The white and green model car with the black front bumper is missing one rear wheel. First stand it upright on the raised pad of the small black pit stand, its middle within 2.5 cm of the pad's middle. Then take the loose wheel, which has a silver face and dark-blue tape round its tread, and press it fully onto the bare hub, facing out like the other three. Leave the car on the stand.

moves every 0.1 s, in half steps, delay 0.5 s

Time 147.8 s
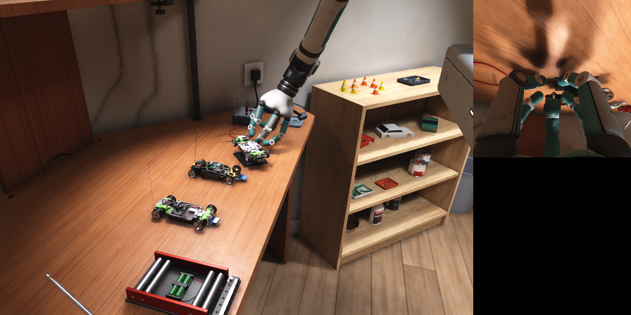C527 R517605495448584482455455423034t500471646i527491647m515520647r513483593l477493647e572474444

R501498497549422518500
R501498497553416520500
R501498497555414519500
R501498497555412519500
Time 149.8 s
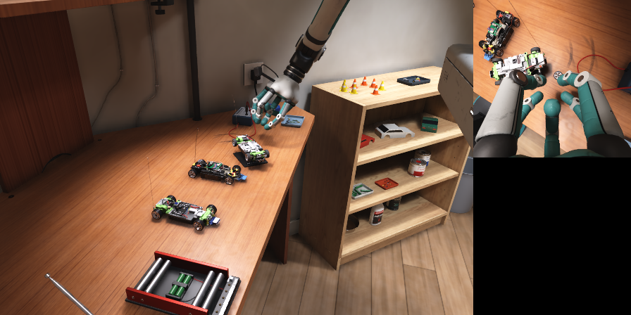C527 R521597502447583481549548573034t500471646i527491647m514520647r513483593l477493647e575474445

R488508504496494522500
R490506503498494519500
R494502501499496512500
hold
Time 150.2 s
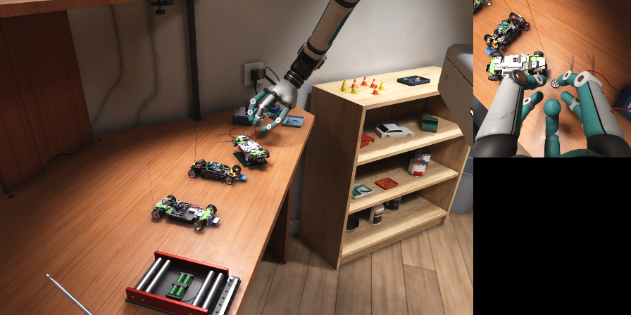C527 R517600503436571472534559573034t500471646i527491647m514520647r513483593l477493647e577489448

hold
hold
R502498499t500507501m499498500l502501500
hold
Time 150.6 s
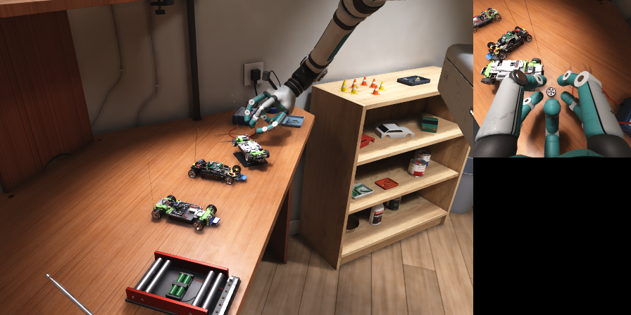C527 R514602505427560467520565573034t500471646i527491647m514520647r513483593l477493647e579500448

Rt500505500
hold
hold
hold
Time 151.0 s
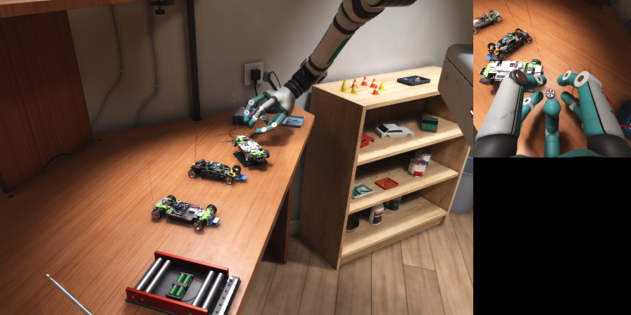C527 R514601505426559467519566573033t500473647i527491647m514519647r513483593l477493647e579501448

hold
hold
hold
Rt500504500
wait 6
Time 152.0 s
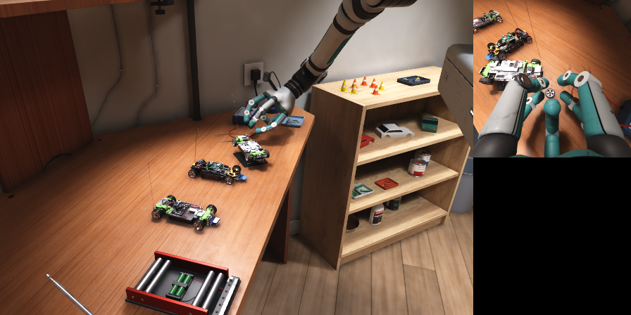C527 R514602505427559467519566573027t500480647i527491647m513518647r513483593l479493647e579501448

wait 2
R493516490501498502500
R486534485501494502500
R485540483500494500500
R490532489
R495526491
R497520495
hold
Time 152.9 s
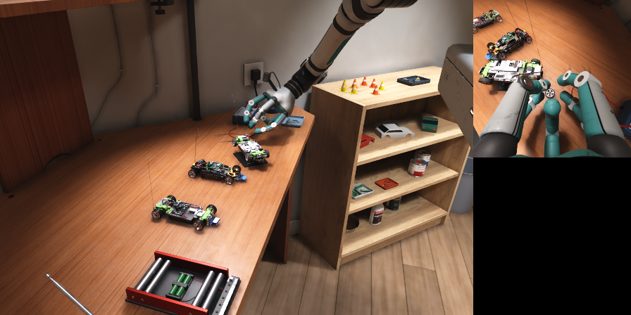C527 R513604504427559466518566573026t500482647i527491647m513518647r513483593l479493647e578505448

hold
Rm500501500
Rl499501500
Rm497499500l502502500
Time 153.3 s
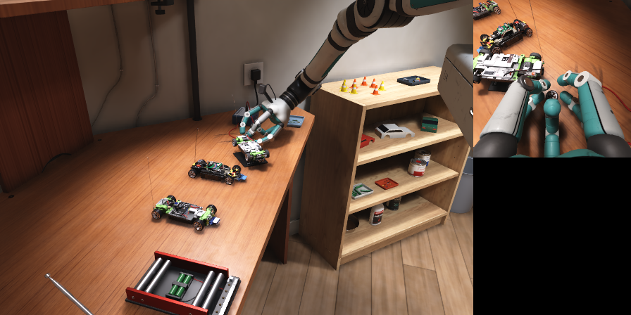C527 R511611502427559464517566574026t500482647i527491647m513518647r513483593l479493647e577512446

Rl502503500
hold
Rm497499500l502503500
Rm497499500l502503500
hold
R501500497m497499500l502503500
hold
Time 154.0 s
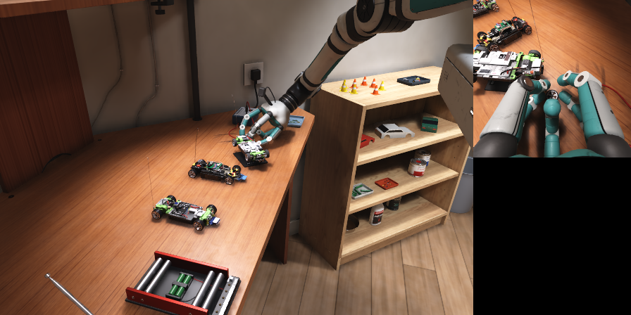C527 R511612502427559464517566574024t500482647i527491647m512516647r513483593l481494647e577513446

Rl502503500
Rm496499500
Rm496498499
hold
Rm497499499
hold
R500498496
R500494496
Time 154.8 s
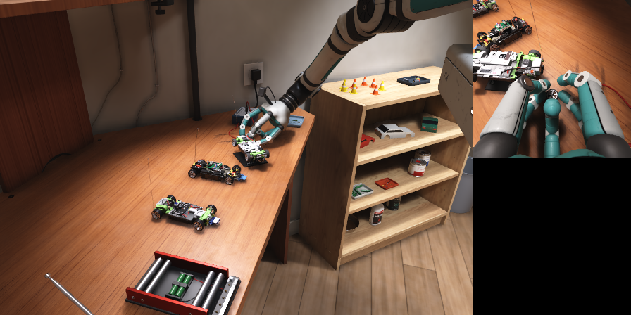C527 R511612502427559464517566574023t500482647i527491647m511515648r513483593l482494648e577513446

R501486497
R502478499
R508462503
R514450506
R522442509
R525442510
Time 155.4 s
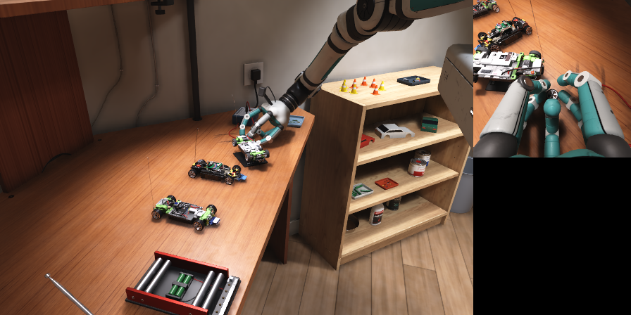C527 R511611502427559464517566574024t500482647i527491647m511516648r513483593l481495649e577511447

R519462506
R507486501
hold
hold
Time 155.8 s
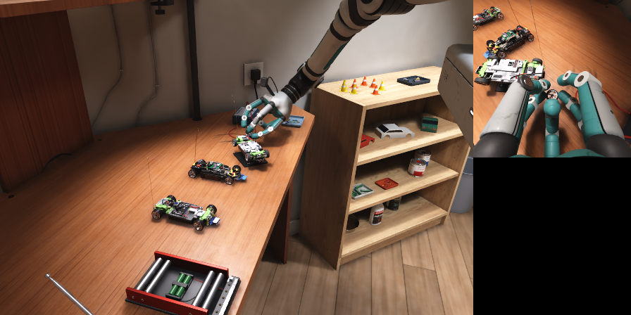C527 R513602503427559465517565574024t500482647i527491647m511516648r513483593l481495649e578501448

R501498497476518488500
R501496497449540474500
R501498497435554468500
R501498497430558464500
